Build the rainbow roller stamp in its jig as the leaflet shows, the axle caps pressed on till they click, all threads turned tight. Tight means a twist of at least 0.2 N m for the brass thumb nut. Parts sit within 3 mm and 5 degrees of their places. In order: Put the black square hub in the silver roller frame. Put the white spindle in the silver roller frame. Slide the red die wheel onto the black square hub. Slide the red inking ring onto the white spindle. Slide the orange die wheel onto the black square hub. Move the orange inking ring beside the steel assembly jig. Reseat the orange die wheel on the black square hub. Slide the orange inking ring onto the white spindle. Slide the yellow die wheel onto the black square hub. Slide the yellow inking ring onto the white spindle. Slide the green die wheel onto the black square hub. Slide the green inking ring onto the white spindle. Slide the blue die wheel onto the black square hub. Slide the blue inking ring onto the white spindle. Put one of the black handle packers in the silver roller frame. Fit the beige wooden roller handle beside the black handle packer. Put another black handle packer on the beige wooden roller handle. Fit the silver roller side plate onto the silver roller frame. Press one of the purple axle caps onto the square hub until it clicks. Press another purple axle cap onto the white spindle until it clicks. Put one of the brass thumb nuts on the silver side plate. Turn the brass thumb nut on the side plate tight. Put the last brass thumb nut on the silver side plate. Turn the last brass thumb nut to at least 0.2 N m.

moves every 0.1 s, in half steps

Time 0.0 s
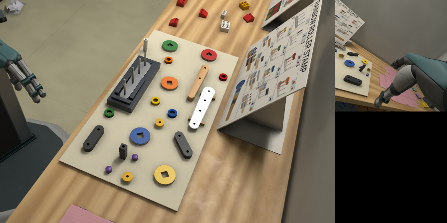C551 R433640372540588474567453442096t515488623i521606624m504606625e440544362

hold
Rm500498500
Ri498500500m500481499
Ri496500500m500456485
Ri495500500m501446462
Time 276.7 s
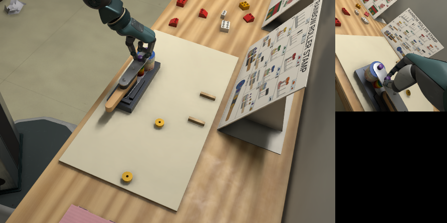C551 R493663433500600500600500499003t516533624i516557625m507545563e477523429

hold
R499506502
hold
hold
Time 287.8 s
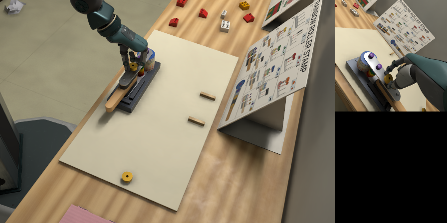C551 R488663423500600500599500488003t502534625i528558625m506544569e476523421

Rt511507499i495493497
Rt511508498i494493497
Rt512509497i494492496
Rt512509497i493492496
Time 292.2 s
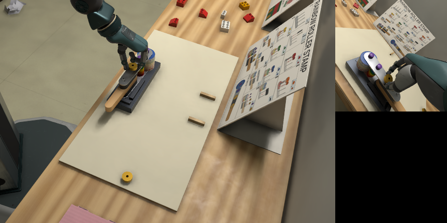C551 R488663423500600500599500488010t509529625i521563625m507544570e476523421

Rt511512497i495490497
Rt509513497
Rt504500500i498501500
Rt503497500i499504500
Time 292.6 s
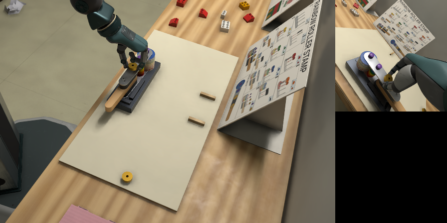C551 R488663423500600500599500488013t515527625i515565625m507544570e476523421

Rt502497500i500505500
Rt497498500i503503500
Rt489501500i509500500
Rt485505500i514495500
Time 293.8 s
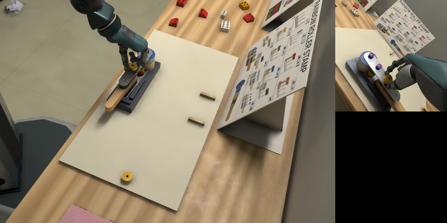C551 R488663423500600500599500488005t503532625i526559625m507544570e476523421

Rt512509497
Rt512510497i494492497
Rt512511497i494491497
Rt512512497i495490497
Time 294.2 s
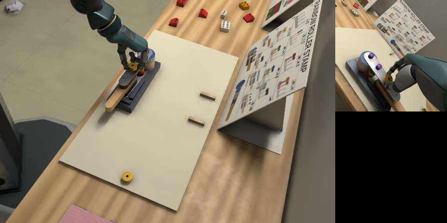C551 R488663423500600500599500488010t510528625i519563625m507544570e476523421

hold
Rt505501499i497501500
Rt503499499i498503500
Rt503497500i499505500
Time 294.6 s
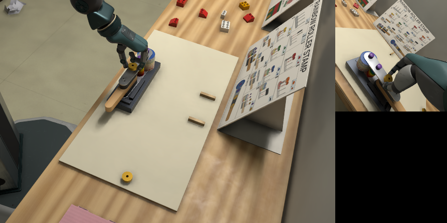C551 R488663423500600500599500488014t515526624i515566625m507544570e476523421

Rt500497500i501504500
Rt493499500i507501500
Rt486503500i512497500
Rt484507500i514493500
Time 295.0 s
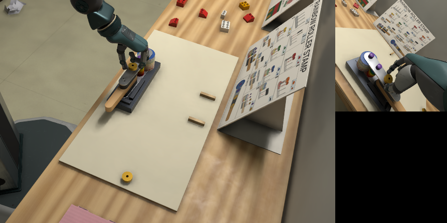C551 R488663423500600500599500488014t505526625i525567626m507544570e476523421

Rt490509499i509492499
Rt499510499i501491498
Rt507511499i495489497
Rt510512499i494489497
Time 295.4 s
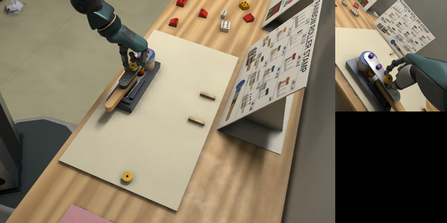C551 R488663423500600500599500488002t500534624i529558624m507544570e476523421

Rt511508500i495492498
hold
Rt512507499i495493497
Rt512508498i494493497
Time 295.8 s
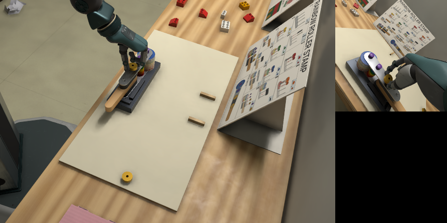C551 R488663423500600500599500488005t503532625i527560625m507544570e476523421

Rt513509497i493493496
Rt513510496i493492496
Rt512512496i494491496
Rt510513497i496490497
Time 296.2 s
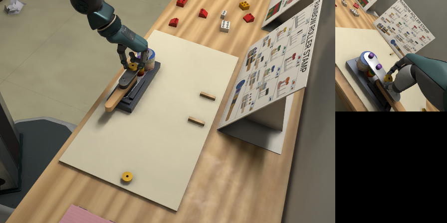C551 R488663423500600500599500488011t512528625i517564625m507544570e476523421

Rt508513497
Rt503500499i498502500
Rt503497499i499504500
Rt501496500i499504500
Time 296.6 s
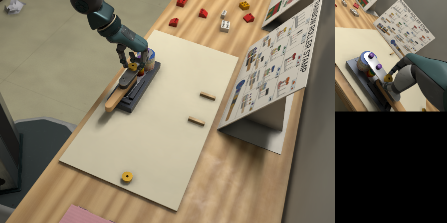C551 R488663423500600500599500488015t516526624i515567625m507544570e476523421

Rt496498500i504503500
Rt488501500i510499500
Rt484506500i514495500
Rt487508500i513493500
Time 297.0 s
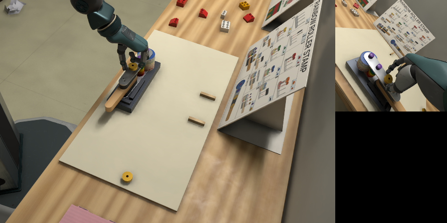C551 R488663423500600500599500488012t502527625i528565625m507544570e476523421

Rt495509500i505492499
Rt504511499i497490498
Rt509512499i493488497
Rt511508500
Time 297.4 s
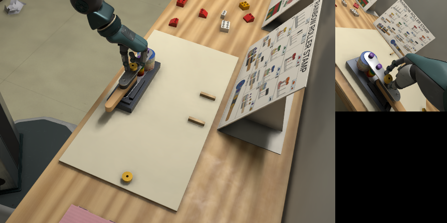C551 R488663423500600500599500488002t500534625i528558625m507544570e476523421

Rt511507499i495492497
Rt511508499i495493497
Rt511508498i494493497
Rt512509497i494492496
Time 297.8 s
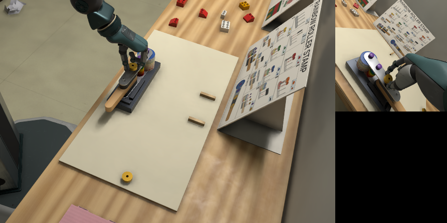C551 R488663423500600500599500488006t504531625i525561625m507544570e476523421

Rt513510497i494492496
Rt513511497i494491497
Rt512512497i495490497
Rt510513496i497489497
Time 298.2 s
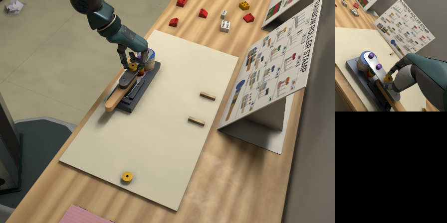C551 R488663423500600500599500488011t513528625i517564625m507544570e476523421

Rt504501499i497500500
Rt503498500i499503500
Rt502497500i500505500
Rt498498499i502503499
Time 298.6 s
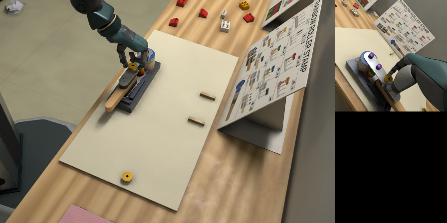C551 R488663423500600500599500488016t516525625i515568625m507544570e476523421

Rt491500499i508501499
Rt485504500i513496500
Rt485507500i514493500
Rt492508500i508492500
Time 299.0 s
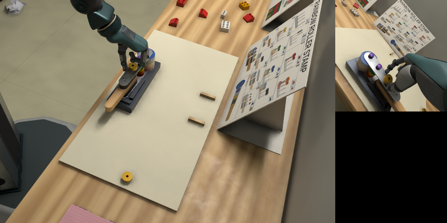C551 R488663423500600500599500488009t500529625i530563625m507544570e476523421

Rt501510500i500491499
Rt508512499i494489497
Rt509512499i493489497
Rt510508499i494492497
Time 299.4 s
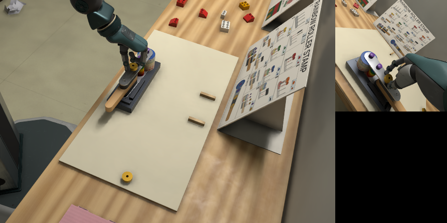C551 R488663423500600500599500488002t501534625i528558625m507544570e476523421

Rt511507499i495492497
Ri494492497
Rt512508498i494493497
Rt513509497i494492496
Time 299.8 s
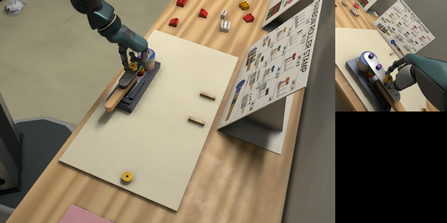C551 R488663423500600500599500488008t505530625i524561625m507544570e476523421

Rt513511496i494491496
Rt512512496i495490496
Rt510513496
R500500500i499489497
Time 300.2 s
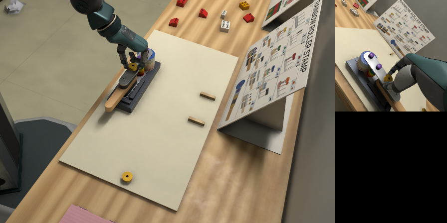C551 R488663423500600500599500488011t515528625i517564625m507544570e476523421

Rt503499500i498502500
Rt502497500i498505500
Rt500497500i499505500
Rt494499500i505502500
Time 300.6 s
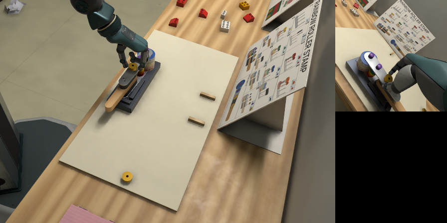C551 R488663423500600500599500488016t516525625i515568625m507544570e476523421

Rt487502500i512498500
Rt484506500i515494500
Rt489508500i511492500
Rt497509499i503491499
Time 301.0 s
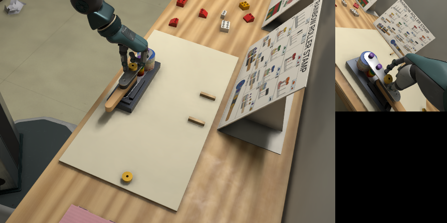C551 R488663423500600500599500488007t499531625i531562625m507544570e476523421

Rt506511499i496489498
Rt509512499i493488497
Rt510508500i494492498
Rt510508499
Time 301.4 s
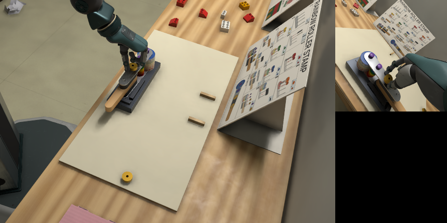C551 R488663423500600500599500488003t502533625i528558626m507544570e476523421

Rt511508498i495493496
Rt512508498i495493496
Rt512509497i493493496
Rt513510497i493492496
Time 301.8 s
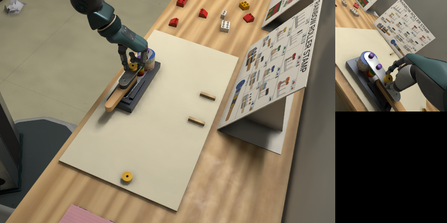C551 R488663423500600500599500488008t506530625i522562625m507544570e476523421

Rt513511497i494491497
Ri496489497
Rt509514496i498489497
Rt504500499i498501500
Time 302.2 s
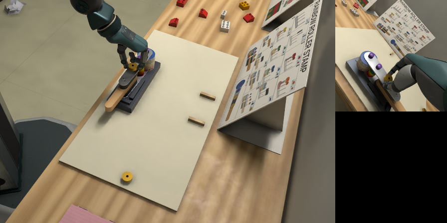C551 R488663423500600500599500488011t515528625i516564625m507544570e476523421

Rt502497499i499504499
Rt501497500i499504500
Rt497498500i503503500
Rt490501500i509500500
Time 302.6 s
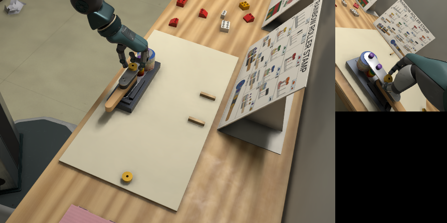C551 R488663423500600500599500488017t514524625i517568625m507544570e476523421

Rt485505500i514495500
Rt486508500i513493500
Rt493509500i506492500
Rt502510499i498490498
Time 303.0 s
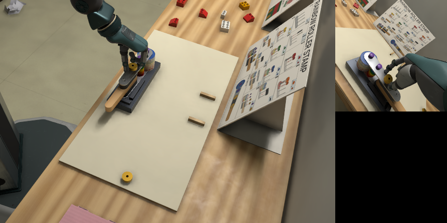C551 R488663423500600500599500488005t499533625i531560625m507544570e476523421

Rt509512499i494488497
Rt511508499i494491497
hold
Rt511508499i495492497
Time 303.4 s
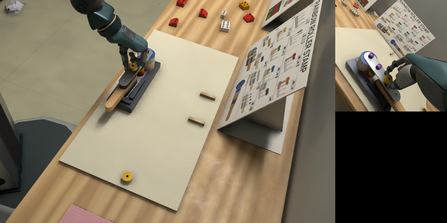C551 R488663423500600500599500488004t502533625i527559625m507544570e476523421

Rt511508498i494493496
Rt512509498
Rt513509497i494492496
Rt513511497i494491497
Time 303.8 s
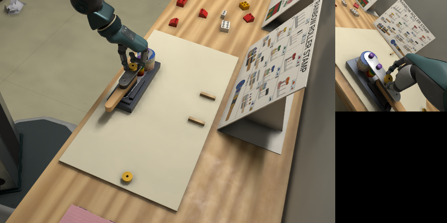C551 R488663423500600500599500488009t507529625i522562625m507544570e476523421

Rt512512497i494490497
Rt511513496
Rt505501499i497500500
Rt503498499i499502500
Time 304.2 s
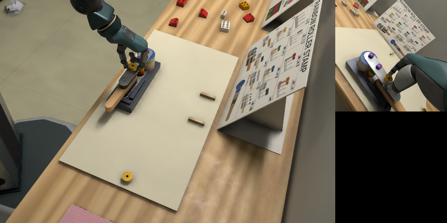C551 R488663423500600500599500488013t515527625i515565625m507544570e476523421

Rt502497500i499505500
Rt499498500i501504500
Rt493500500i507501500
Rt486503500i513497500
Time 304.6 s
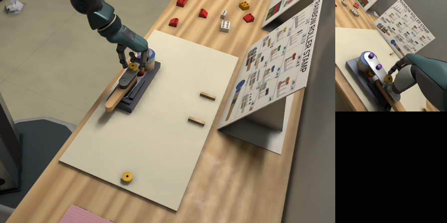C551 R488663423500600500599500488016t511525625i520568626m507544570e476523421

Rt484507500i514493500
Rt490508499i509492499
Rt499510499i501491498
Rt507511499i495489497
